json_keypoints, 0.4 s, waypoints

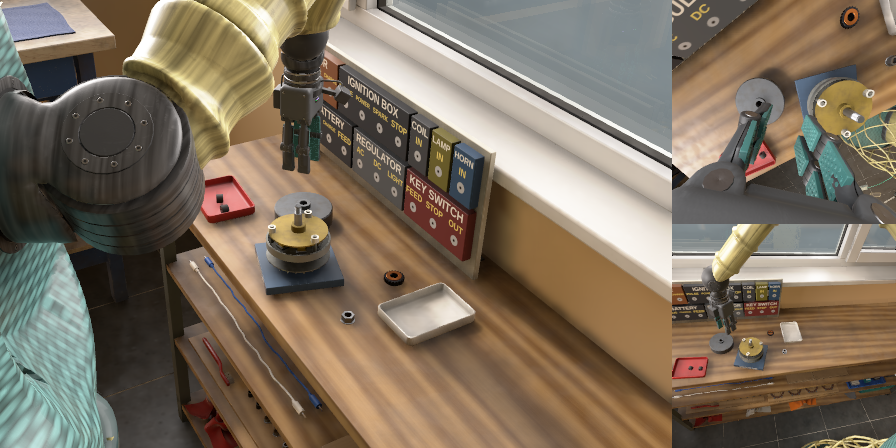R 764 -359 173, -1 0 -100, -95 32 1, 42. Base. Camera -564 -397 898, 84 -2 -55, -1 -100 2
{"arm": {"points": [765.6, -359.9, 293.3, 793.4, -369.3, 173.0, 735.1, -349.4, 173.7]}, "base": [0.0, 0.0, 0.000]}

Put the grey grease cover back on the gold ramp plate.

{"arm": {"points": [811.5, -361.5, 243.6, 840.5, -371.2, 123.5, 782.2, -351.4, 123.6]}}
